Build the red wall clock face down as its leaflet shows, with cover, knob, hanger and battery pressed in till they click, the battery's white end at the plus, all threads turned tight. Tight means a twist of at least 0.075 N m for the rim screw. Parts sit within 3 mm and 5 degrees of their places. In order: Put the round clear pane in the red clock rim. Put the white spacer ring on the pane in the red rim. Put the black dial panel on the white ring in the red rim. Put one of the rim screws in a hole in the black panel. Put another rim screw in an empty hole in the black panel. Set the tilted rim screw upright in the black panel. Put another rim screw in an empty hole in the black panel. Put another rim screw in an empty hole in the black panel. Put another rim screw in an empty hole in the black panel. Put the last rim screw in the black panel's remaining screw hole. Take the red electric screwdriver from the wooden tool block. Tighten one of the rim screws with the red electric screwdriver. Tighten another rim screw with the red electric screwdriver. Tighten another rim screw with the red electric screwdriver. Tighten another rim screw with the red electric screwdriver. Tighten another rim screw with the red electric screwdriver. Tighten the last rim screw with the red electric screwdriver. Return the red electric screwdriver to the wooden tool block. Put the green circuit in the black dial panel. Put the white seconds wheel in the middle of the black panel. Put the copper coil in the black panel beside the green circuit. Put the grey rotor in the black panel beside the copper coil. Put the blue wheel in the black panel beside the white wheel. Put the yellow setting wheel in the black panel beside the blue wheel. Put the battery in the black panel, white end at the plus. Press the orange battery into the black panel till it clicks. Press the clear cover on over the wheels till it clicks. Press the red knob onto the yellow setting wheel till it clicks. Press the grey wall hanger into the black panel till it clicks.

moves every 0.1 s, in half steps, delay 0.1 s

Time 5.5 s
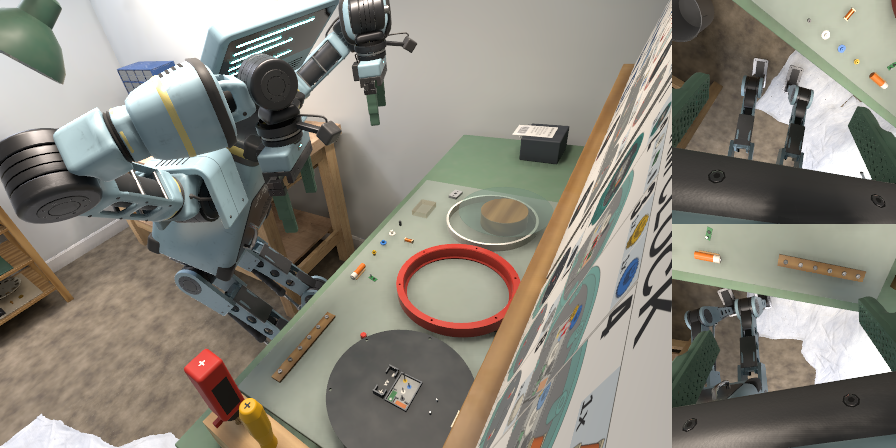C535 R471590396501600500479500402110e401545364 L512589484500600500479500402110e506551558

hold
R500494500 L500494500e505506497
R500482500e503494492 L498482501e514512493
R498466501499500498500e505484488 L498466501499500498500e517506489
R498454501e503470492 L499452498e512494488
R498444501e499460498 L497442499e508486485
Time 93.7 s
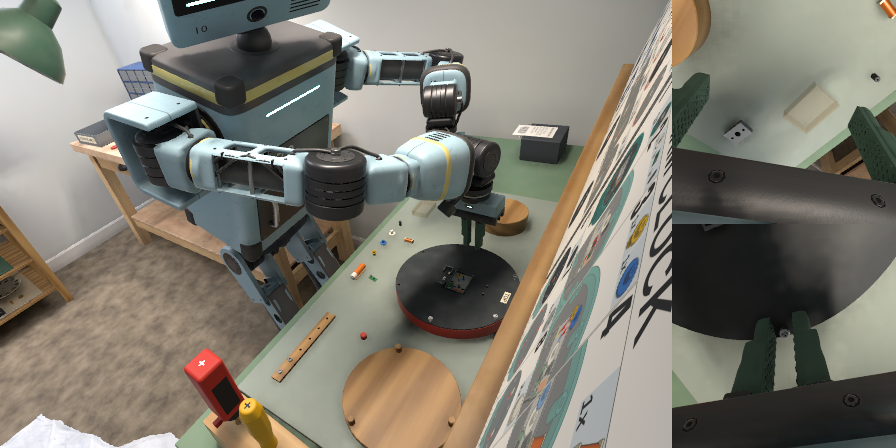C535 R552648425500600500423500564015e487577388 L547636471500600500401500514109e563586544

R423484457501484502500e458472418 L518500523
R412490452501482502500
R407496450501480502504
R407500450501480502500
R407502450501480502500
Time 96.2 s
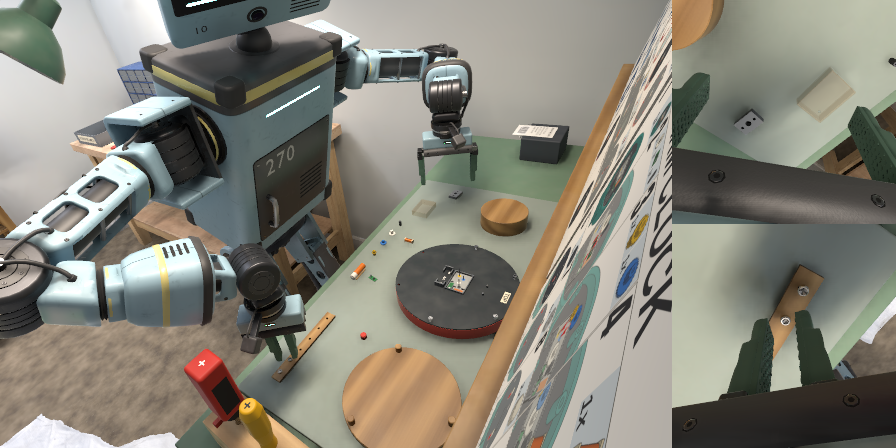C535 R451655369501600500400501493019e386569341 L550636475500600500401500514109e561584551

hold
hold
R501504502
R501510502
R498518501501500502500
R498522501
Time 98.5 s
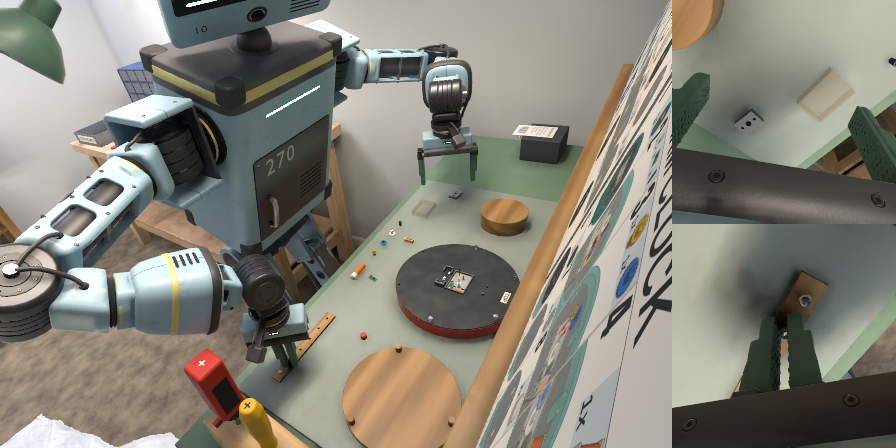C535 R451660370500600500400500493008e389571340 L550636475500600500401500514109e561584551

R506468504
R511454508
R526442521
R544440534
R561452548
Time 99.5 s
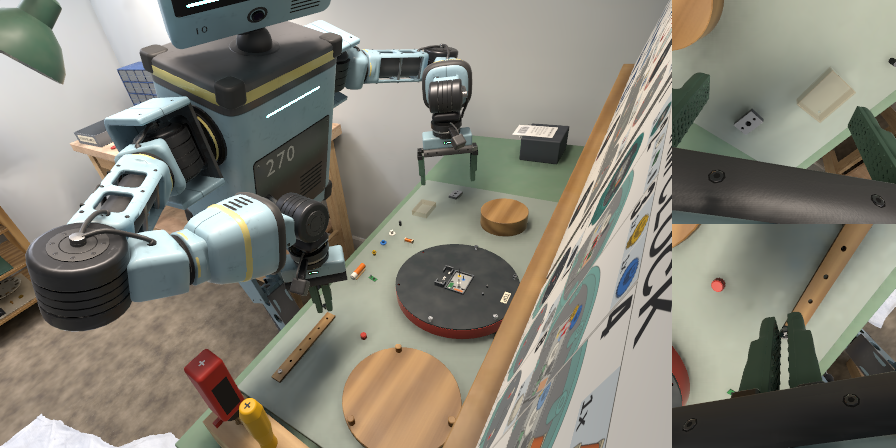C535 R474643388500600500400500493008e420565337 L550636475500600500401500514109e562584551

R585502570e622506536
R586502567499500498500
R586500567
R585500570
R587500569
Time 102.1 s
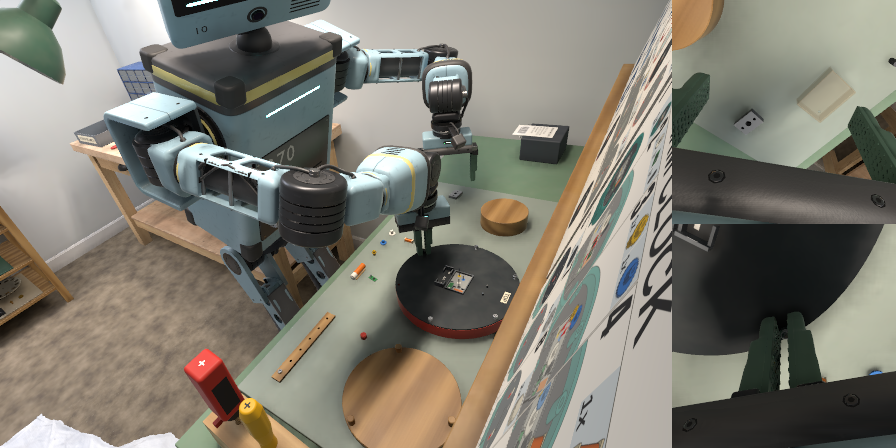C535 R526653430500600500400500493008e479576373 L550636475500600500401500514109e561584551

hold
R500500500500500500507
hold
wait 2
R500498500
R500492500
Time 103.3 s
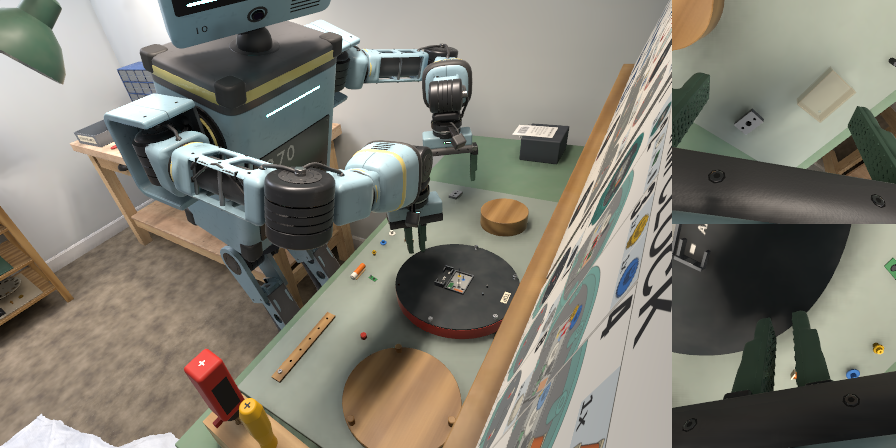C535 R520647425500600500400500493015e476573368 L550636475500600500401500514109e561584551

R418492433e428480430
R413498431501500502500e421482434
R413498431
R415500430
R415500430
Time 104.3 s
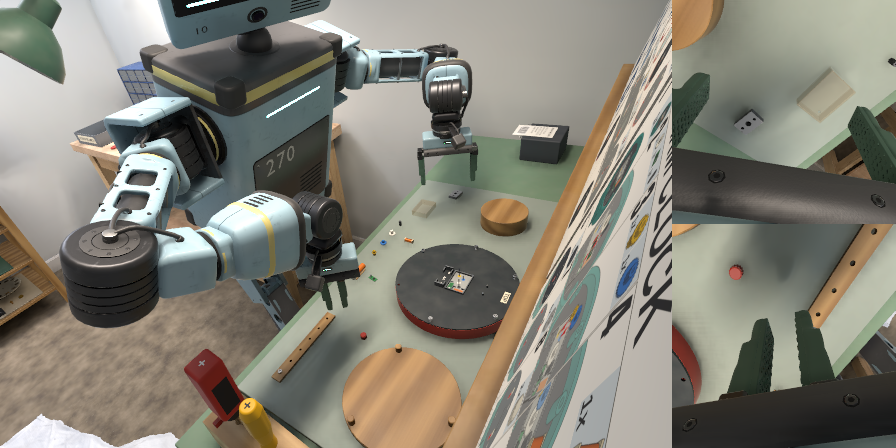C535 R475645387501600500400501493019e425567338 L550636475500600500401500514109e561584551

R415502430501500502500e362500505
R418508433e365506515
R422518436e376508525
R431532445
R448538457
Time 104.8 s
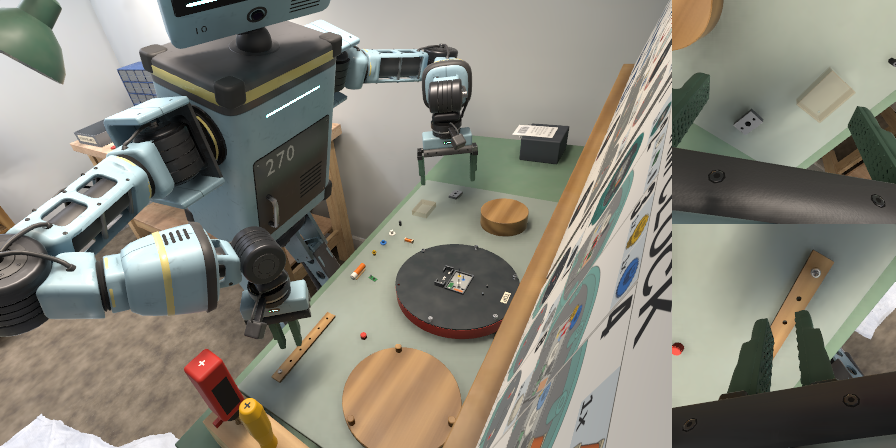C535 R451649368500600500400500493019e384568341 L550636475500600500401500514109e561584551

R466538472
R484526486500500500500
R496514495
R499506498
hold
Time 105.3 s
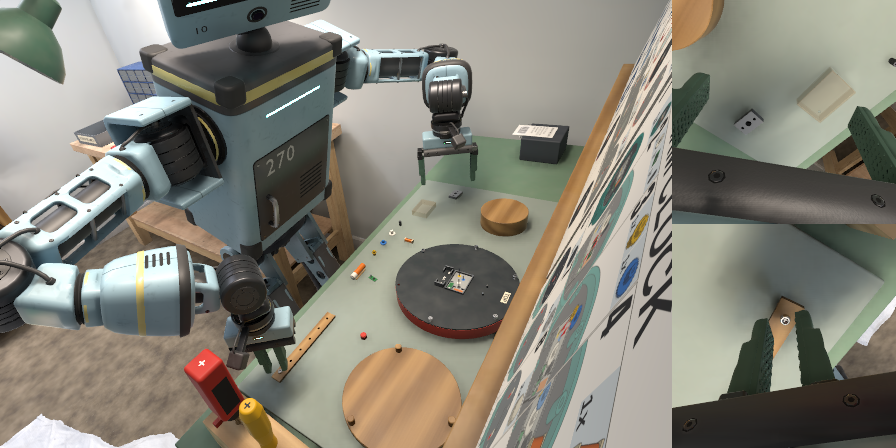C535 R447655363500600500400500493019e379569343 L550636475500600500401500514109e561584551

hold
hold
R501504502
R501510502
R500516500
R500520500
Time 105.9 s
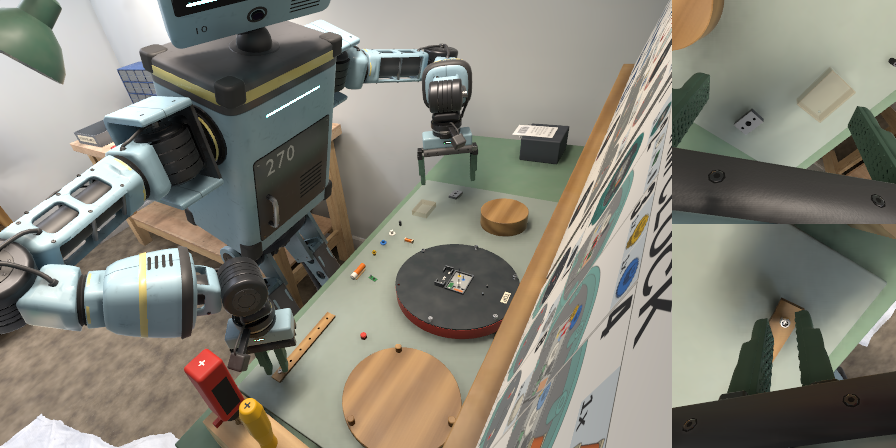C535 R447657364500600500400500493019e379570343 L550636475500600500401500514109e561584551

R500518500
R500514500
hold
hold
R500500500499502498496
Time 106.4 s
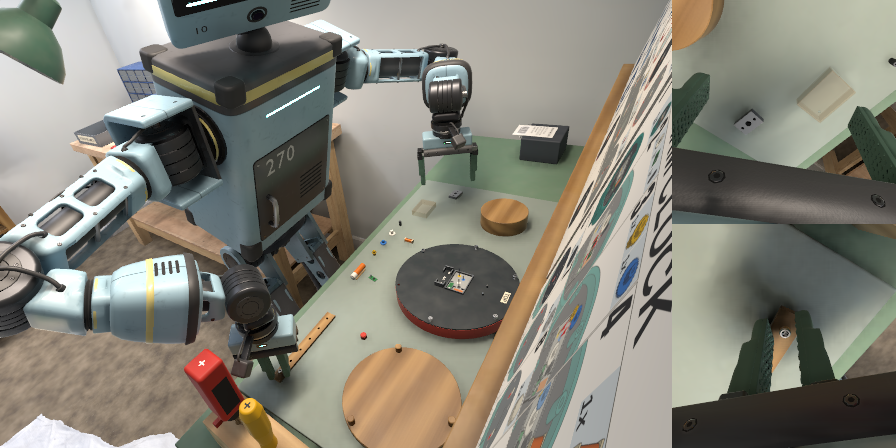C535 R447660364500600500400500493019e381571342 L550636475500600500401500514109e561584551

hold
R500500500500500500496
hold
R502500499500500500497
hold
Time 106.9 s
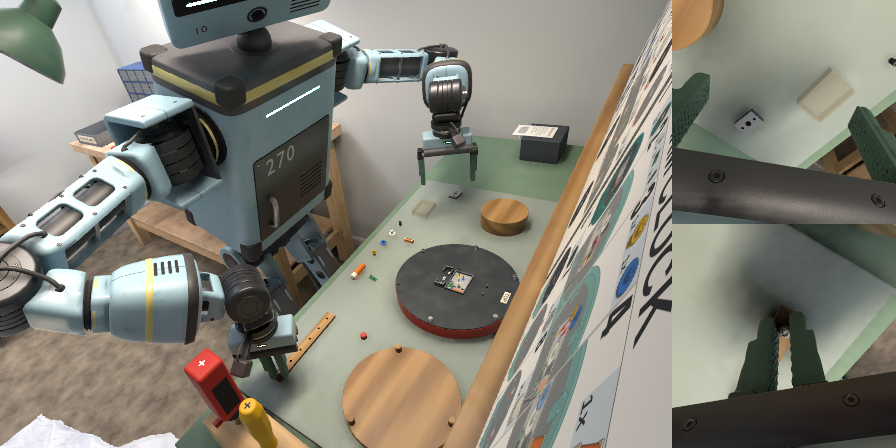C535 R447660364500600500400500494008e381571343 L550636475500600500401500514109e561584551

R500500500500500500497
hold
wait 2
R500494500
R500486500
R504472503
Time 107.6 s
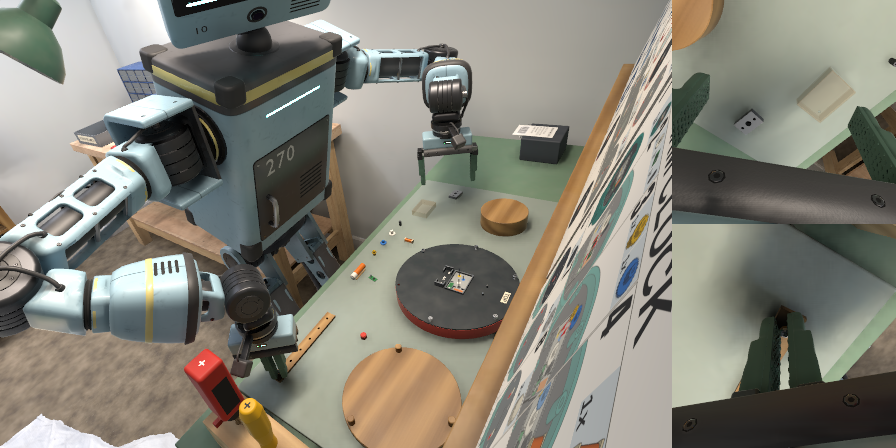C535 R447660364500600500400500494008e381570343 L550636475500600500401500514109e561584551

R509460505
R522448514
R536442524
R553450536
R568464547
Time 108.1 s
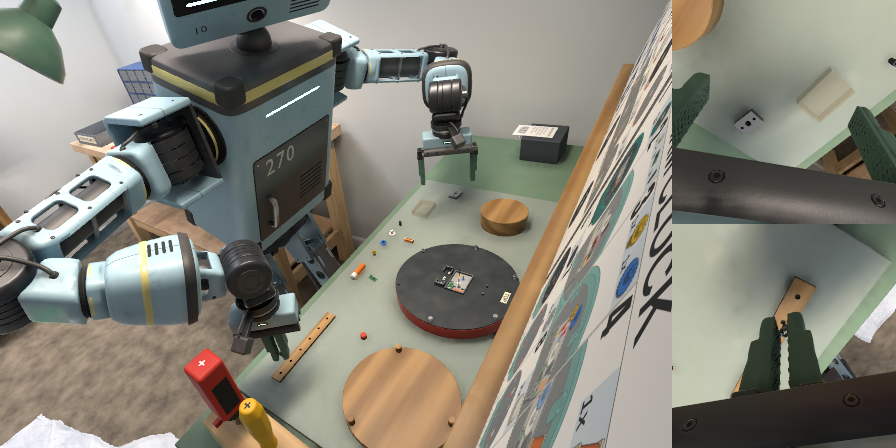C535 R451648367501600500400501494008e382568342 L550636475500600500401500514109e561584551

R577482553
R583494555
R584498557500500500500
R584500557
R584500557e622500514
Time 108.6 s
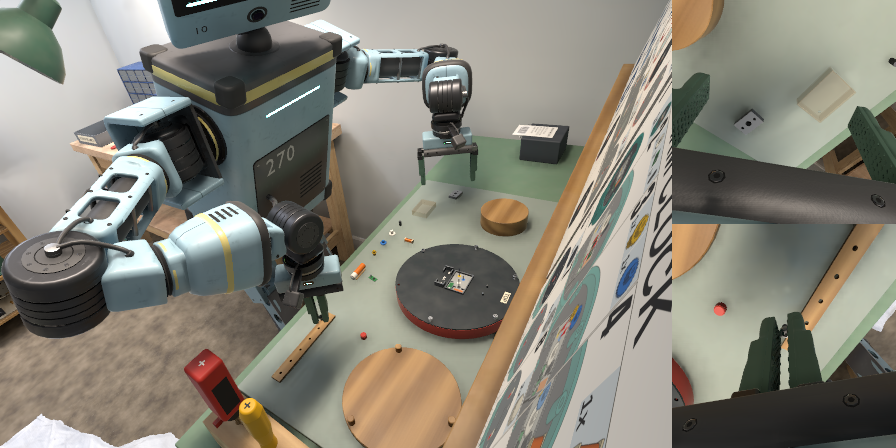C535 R472643381500600500400500494008e412567337 L550636475500600500401500514109e561584551

R584500559e620498522
R584502557
R584504557
R582508553499500498500
R576518550
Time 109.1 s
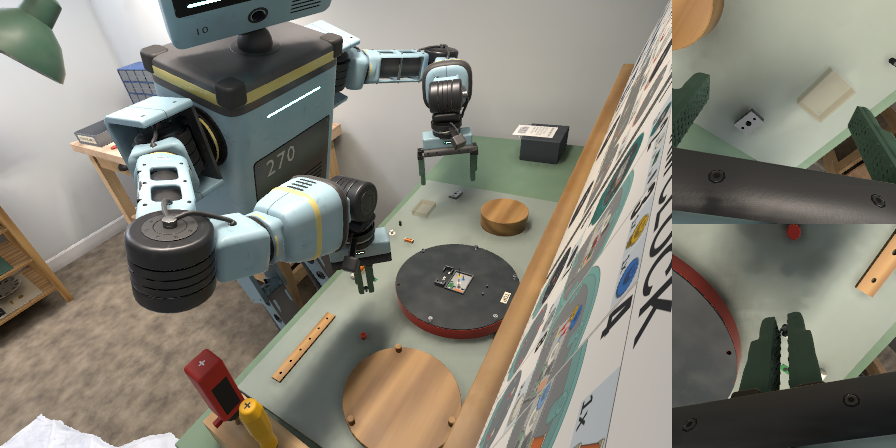C535 R495643397500600500400500494008e443568343 L550636475500600500401500514109e562584551

R560526542
R541528529
R520522514
R509514505
hold
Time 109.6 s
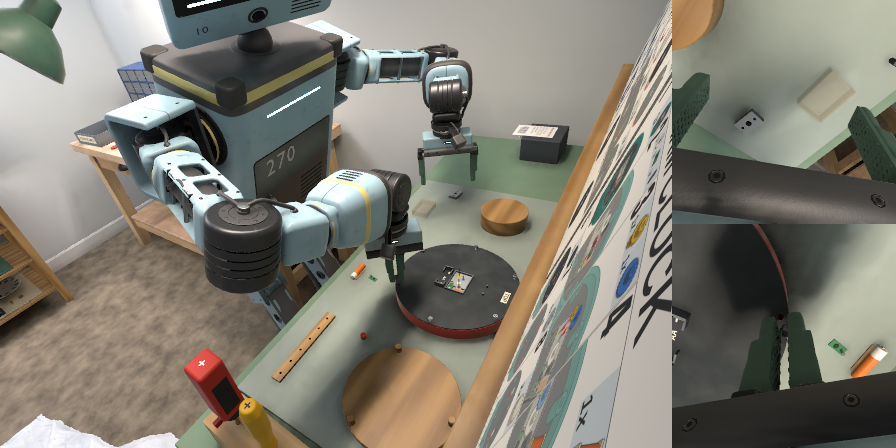C535 R509649407500600500400500494008e459574352 L550636475500600500401500514109e562584551

hold
hold
R498504496
R499506494
R500508496e501496502
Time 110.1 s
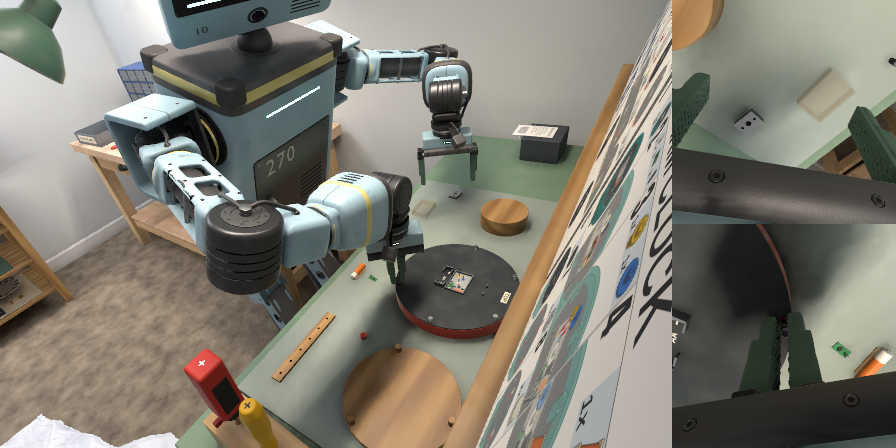C535 R509650407500600500400500494008e459574352 L550636475500600500401500514109e562584551

R501510497
R502510499
R500510500
hold
hold
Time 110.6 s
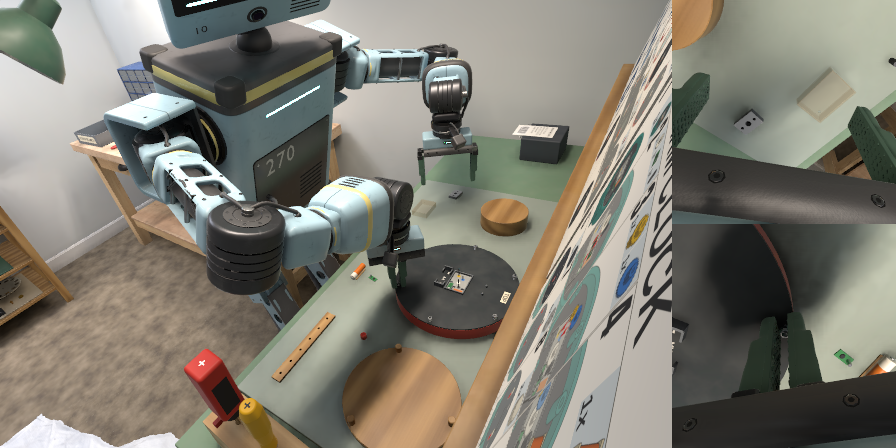C535 R509653406500600500400500494008e459575352 L550636475500600500401500514109e561584551

hold
R500500500498500501507
hold
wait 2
R500496500
R500490500
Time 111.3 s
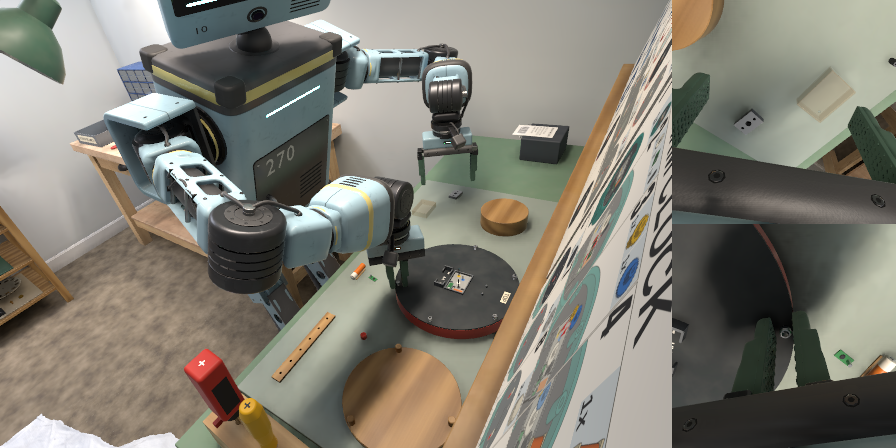C535 R509653406500600499400500494015e459574352 L550636475500600500401500514109e561584551

R493478495
R484462486500504500500
R471446472502510499500
R457436457502514499500
R445434447501518502540
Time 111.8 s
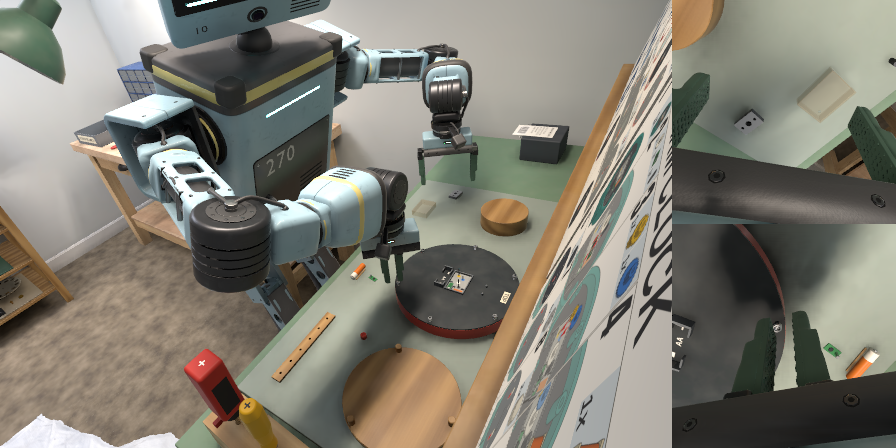C535 R506644403501600500400501497015e454570349 L550636475500600500401500514109e561584551

R441432444501520502540
R440430440498518501540
R440430440498518501535
R440430440501520502500e404462482
R440430440501520502500
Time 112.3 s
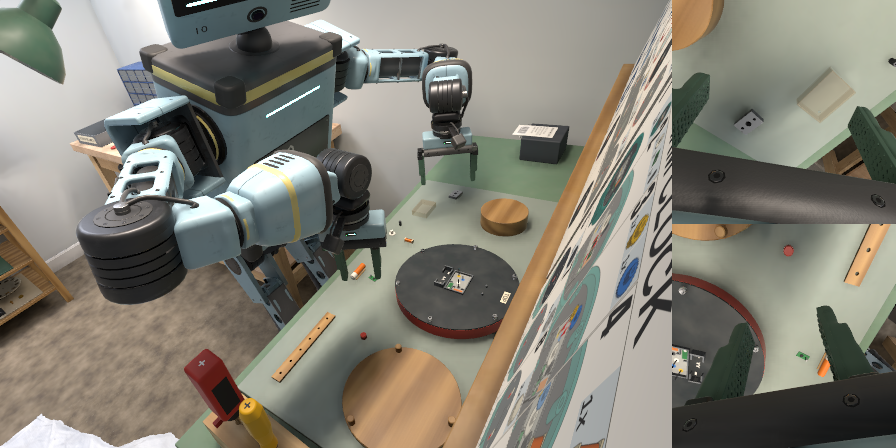C535 R490626387501600500401501514058e431560339 L550636475500600500401500514109e561584551

R439430439500520500500
R440432440501520502500
R439432439499520503500
R439436439499518503500
R435446436498518501500
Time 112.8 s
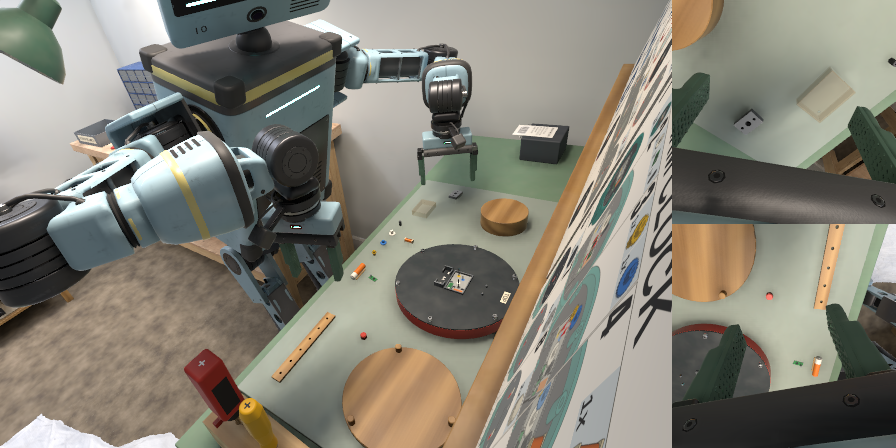C535 R473607371500600500405500532064e404555338 L550636475500600500401500514109e561584551

R431460431500520500500
R427476429501520502500
R426490425499520503500
R424498422499520503500
R422500422500518500500
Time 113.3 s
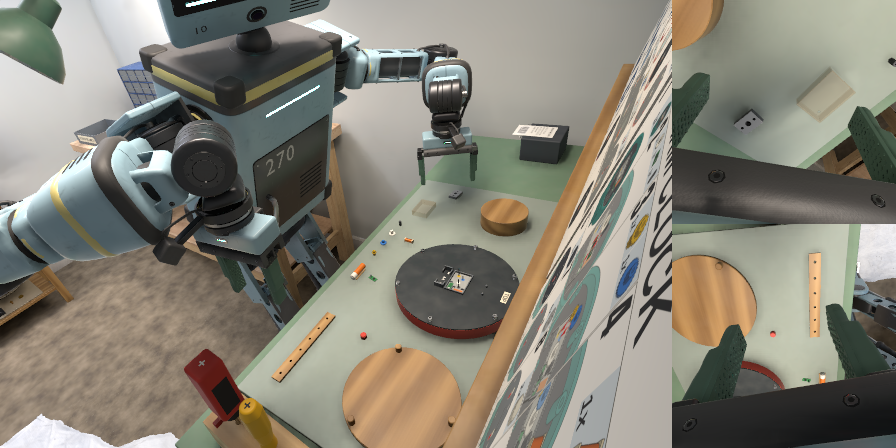C535 R454598353500600500413500549064e380559343 L550636475500600500401500514109e561584551

R428504430498516501500
R441508442499514503500
R459510458499510503500
R480512477500506500500
R493510490
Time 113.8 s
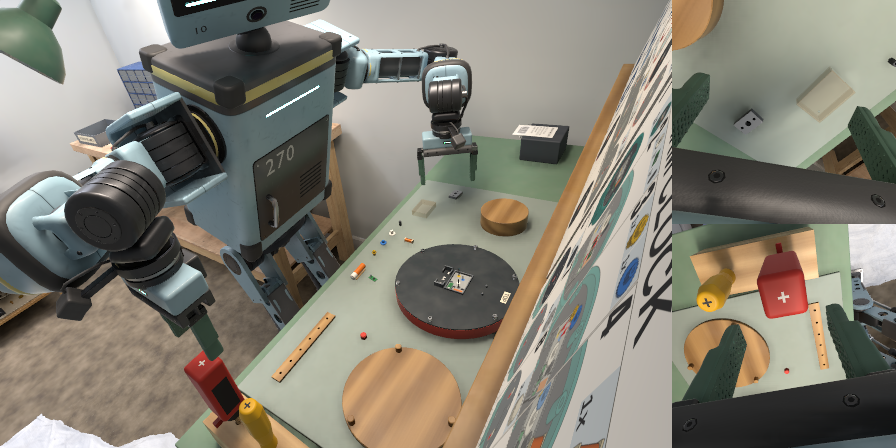C535 R437599336499600500420499561064e365565351 L550636475500600500401500514109e561584551

hold
hold
hold
hold
R498506501
R498514501498502501500
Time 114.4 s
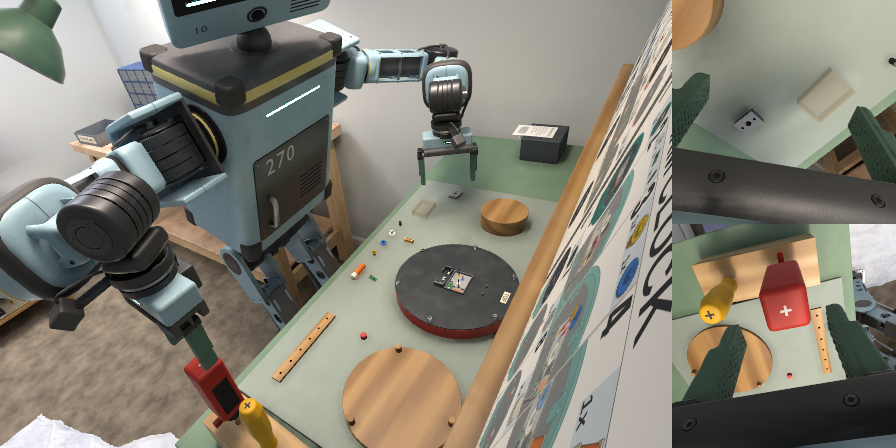C535 R436600334500600500421500561064e364565351 L550636475500600500401500514109e561584551

R496526502
R496536502500504500500
R498548501e490512507
R498556501e492514506 Le502496499
R498558501
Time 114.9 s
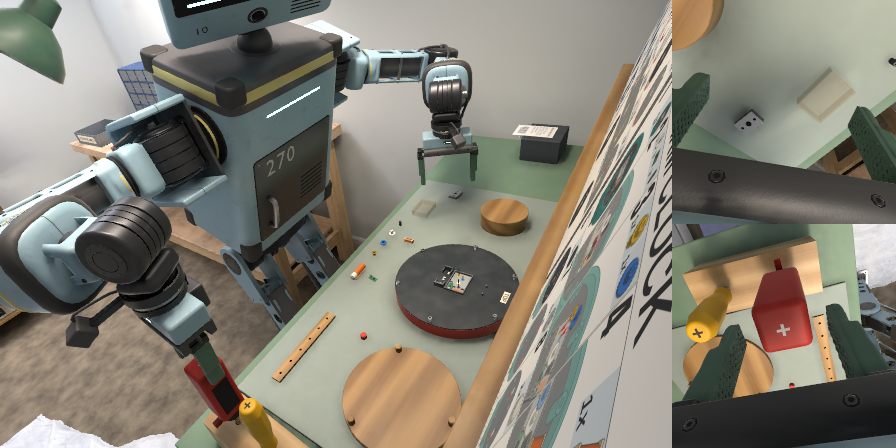C535 R435612335499600500423499563064e362568353 L550637475500600500401500514109e562584551

R500552500499500498500
R498548501
R500530500
R500516500
R500508500
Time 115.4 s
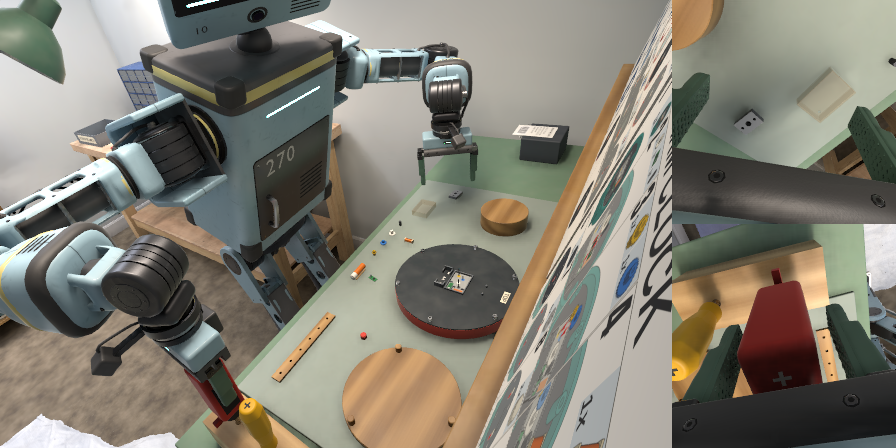C535 R435622334500600500423500563064e361568354 L550636475500600500401500514109e562584551

hold
hold
R500500500500500500460
R500500500500500500460
R500500500500500500460
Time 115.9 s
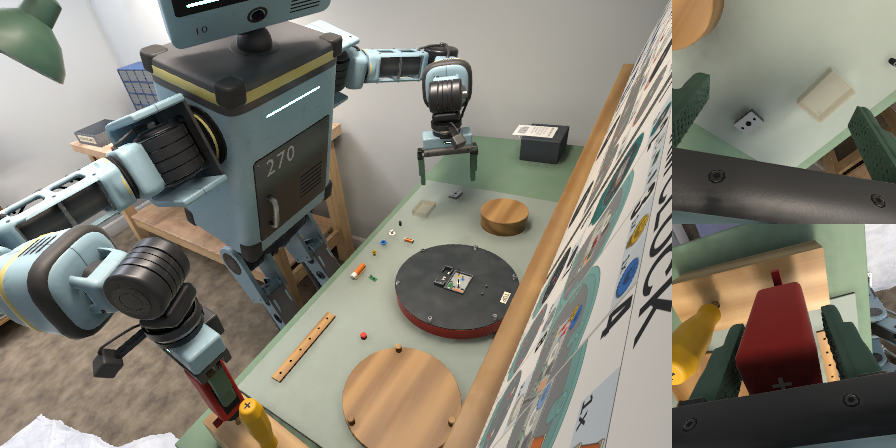C535 R435622334500600500423500563050e361568354 L550636475500600500401500514109e562584551

R500500500500500500460
R498500501500500500490
R498500501500500500490
R500500500501500502490
hold
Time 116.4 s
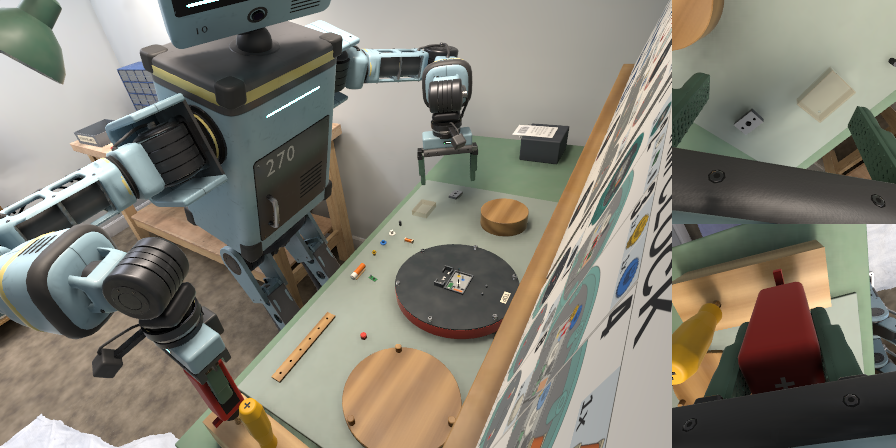C535 R435622334500600499423501563042e361568354 L550636475500600500401500514109e562584551

hold
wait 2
R498494501
R498486501
R498468501
R501452502500500500500
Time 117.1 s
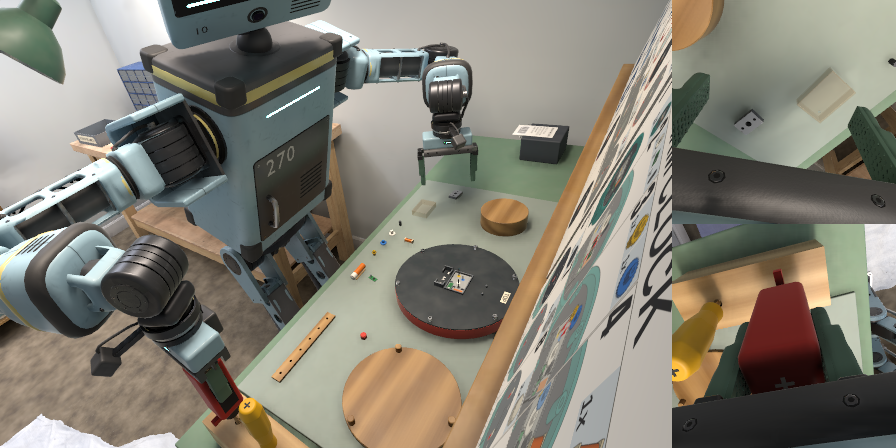C535 R435619334500600500423500563042e361568354 L550636475500600500401500514109e562584551

R503436501
R504426500
R517432507
R533446517
R557468530
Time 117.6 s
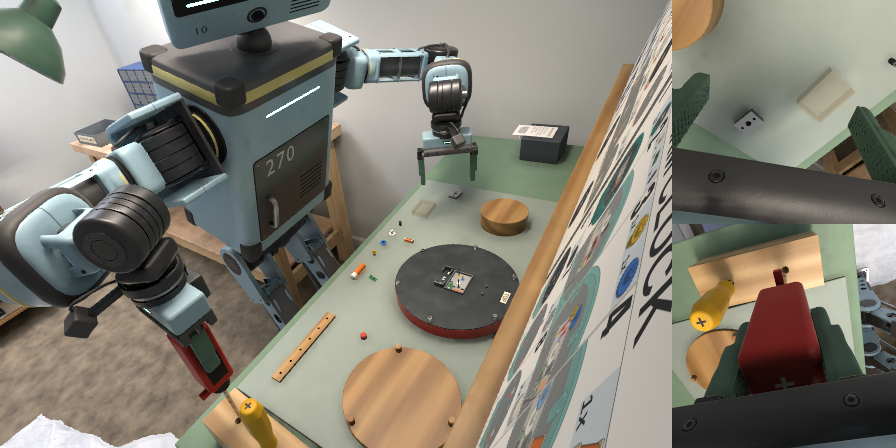C535 R438604336500600500423500563042e363566352 L550636475500600500401500514109e562583551

R577486540
R590498547e580468459
R596502551e589464463
R596502551e593468468
R594502552e599470474
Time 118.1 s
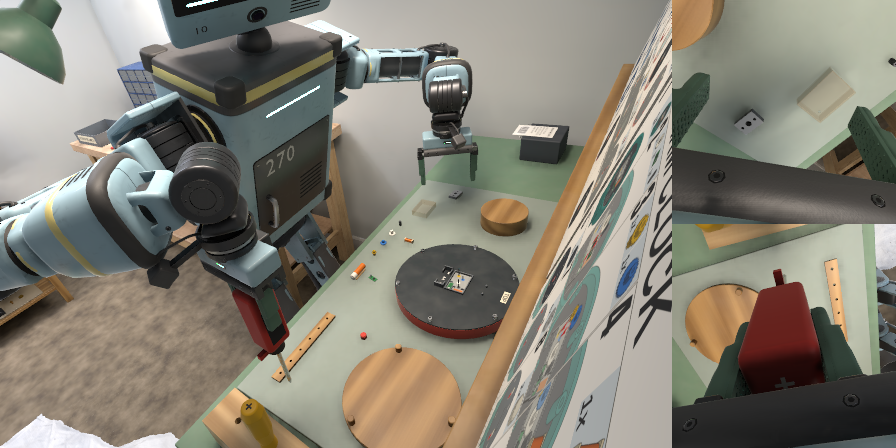C535 R460601348499600500423500563042e382559342 L550636475500600500401500514109e562583551

R596502551e604472480
R596502551e607476488
R596506551500500500500e611480495
R596502551e611478504
R596502551e610482511
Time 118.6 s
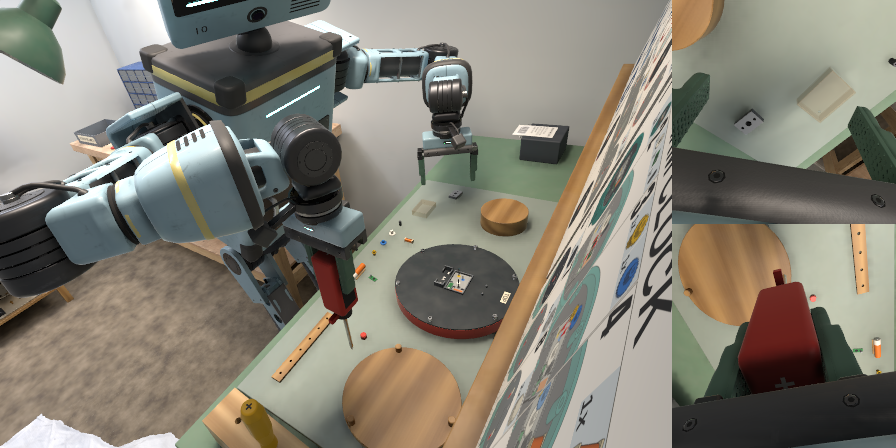C535 R486603362499600500423500563042e410552338 L550636475500600500401500514109e562583551

R596504551e606488517
R598504550499500498500e605492524
R595504549e602494530
R584510544e589500532
R571512536e572504529
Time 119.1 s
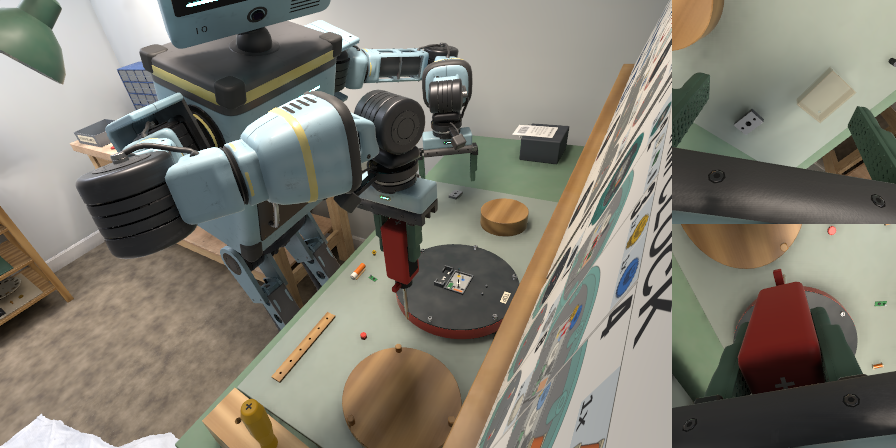C535 R512604376499600500423499563042e439549343 L550636475500600500401500514109e562583551

R547510524499500498500e546504522
R524512513e526506512
Re509500505
R500502500
hold
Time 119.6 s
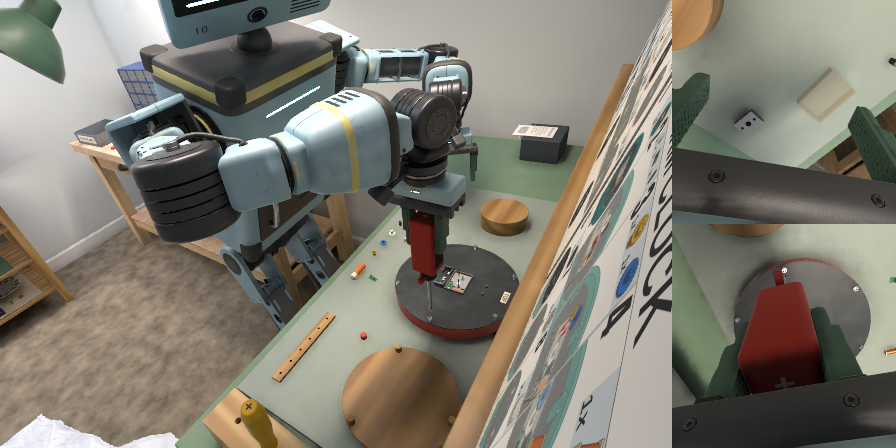C535 R521607380499600500423500563042e451550348 L550636475500600500401500514109e562584551

hold
R500502500
R500508500
R497514499
R497518499
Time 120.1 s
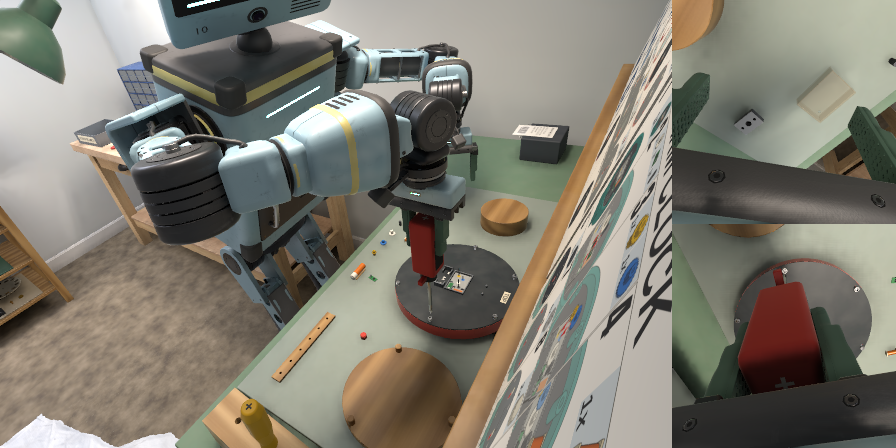C535 R521608380500600500423500563042e451550348 L550636475500600500401500514109e562584551

R497518499
R498516501
R500514500
R501510502
R500512500
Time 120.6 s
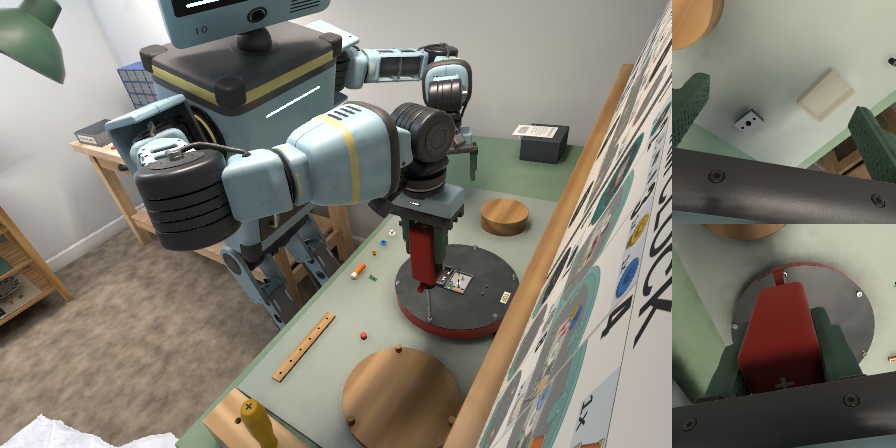C535 R520612380499600499423500563042e451552348 L550636475500600500401500514109e562583551

hold
hold
R500512500
hold
hold
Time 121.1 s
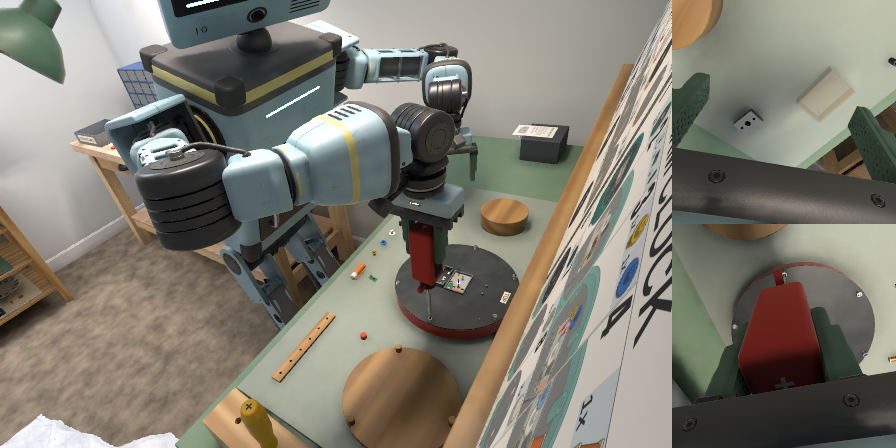C535 R520612380499600499423500563042e451552348 L550636475500600500401500514109e562584551

R500512500
hold
hold
R500512500
hold
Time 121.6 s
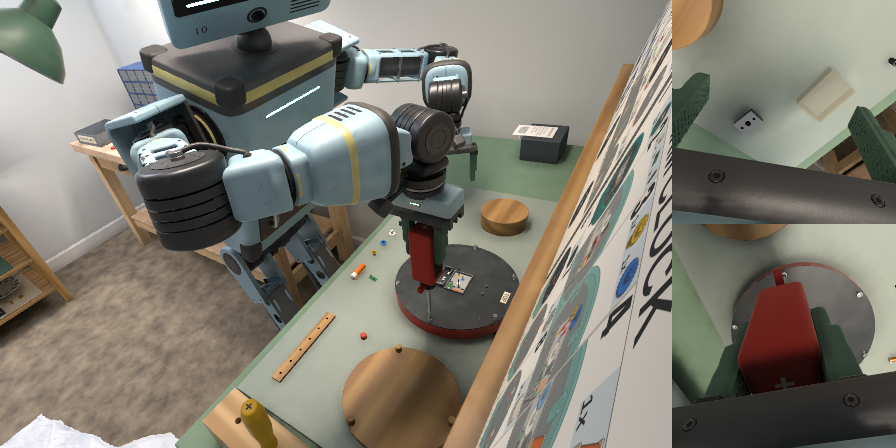C535 R520612380499600499423500563042e451553348 L550636475500600500401500514109e562584551

hold
hold
hold
R500512500
hold
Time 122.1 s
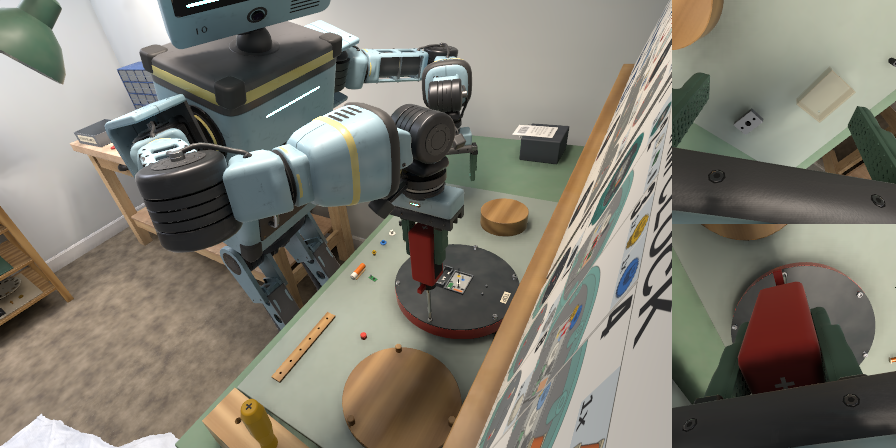C535 R520613380499600499423500563042e451553348 L550636475500600500401500514109e562584551

hold
hold
hold
hold
hold
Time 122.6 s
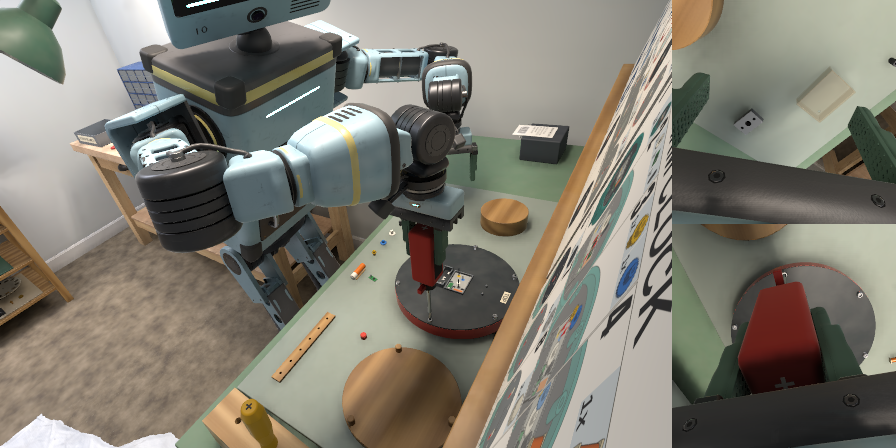C535 R520613380499600499423500563042e451553348 L550636475500600500401500514109e562584551

R500510500
hold
R500510500
hold
R500512500
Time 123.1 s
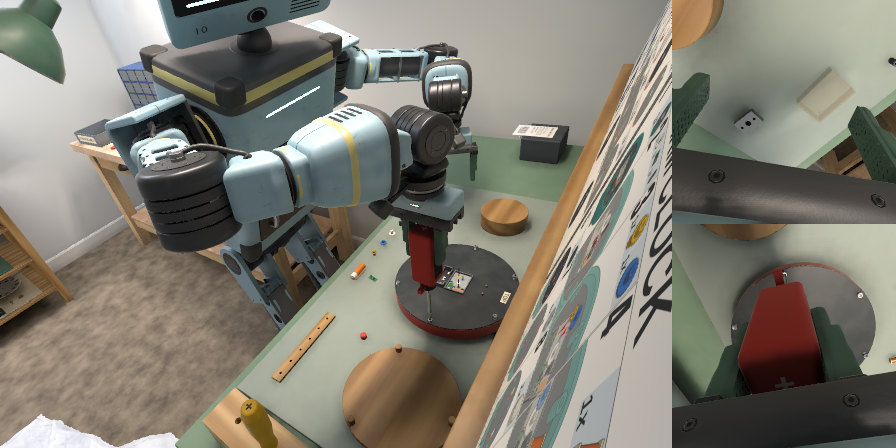C535 R520613380499600499422500563042e451553348 L550636475500600500401500514109e562584551

hold
hold
hold
hold
hold
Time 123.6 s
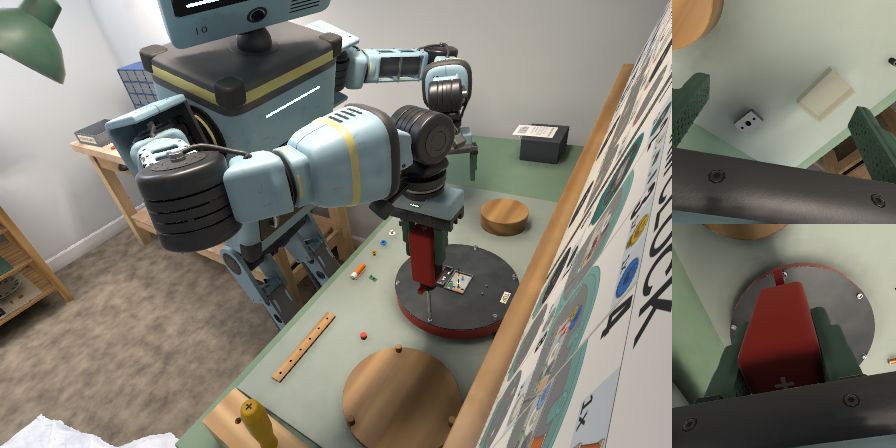C535 R520613380499600499422500562042e451553348 L550636475500600500401500514109e562584551

hold
hold
hold
hold
hold
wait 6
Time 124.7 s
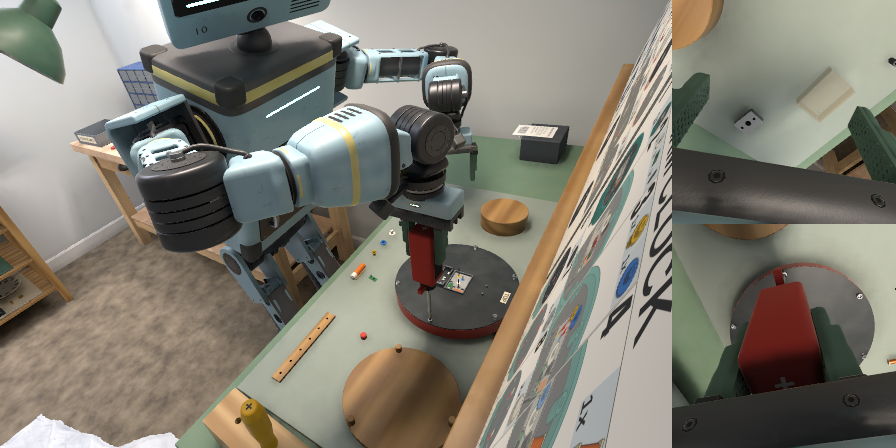C535 R520613380500600499422500562042e451553348 L550636475500600500401500514109e562584551

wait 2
R500512500502500499500
R500512500502496499500
R500512500502492499500
R500510500502488499500
R500508500502488499500
R500504500500488500500
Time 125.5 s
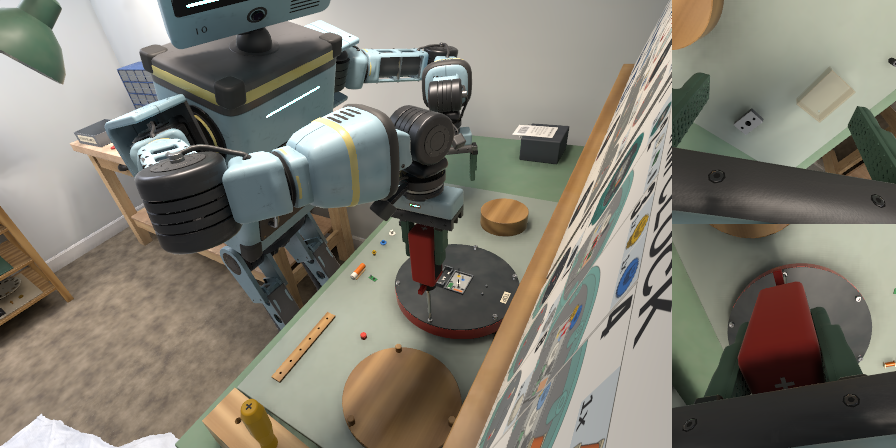C535 R520613380500600499418500557042e451553348 L550636475500600500401500514109e562584551

R501498502500490500500
R504490500
R511480499
R530474497500502500500
R553476494500506500500
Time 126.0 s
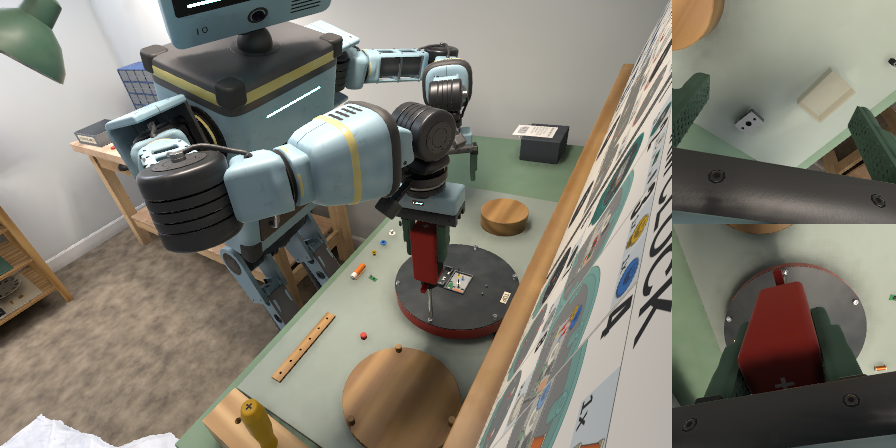C535 R521611380500600499415500553042e451553348 L550636475500600500401500514109e562584551

R581482492500510500500
R597488488498514501500
R595494489498514501500
R582500491497510499500
R555504493497506499500
